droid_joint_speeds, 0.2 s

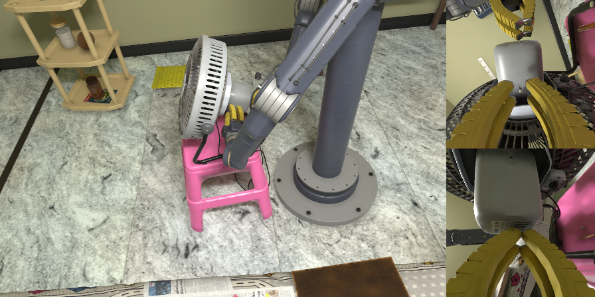R joints 4 22 -71 69 28 52 -140, 371 2 613, 73 69 2, 20 -18 -96, 0. L joints 46 25 -124 51 8 86 62, 453 87 665, 1 -100 0, 37 0 -93, 19. Camera 424 1111 1589, 6 -67 -74, -100 2 -10

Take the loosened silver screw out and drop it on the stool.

[0.01, 0.00, 0.00, -0.01, 0.00, 0.00, 0.01, 1.00, -0.14, 0.01, 0.25, 0.08, 0.07, -0.21, -0.50, 0.86]
